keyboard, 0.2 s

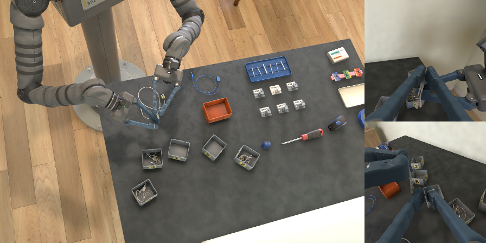R 24 1226 441, 86 44 -28, -31 2 -95, 5. L 33 1149 461, -24 23 -94, -97 0 24, 1. Camera 2226, 10 93 35, 99 -10 0

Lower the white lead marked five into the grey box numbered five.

R> a1 r2 z23 L> x1
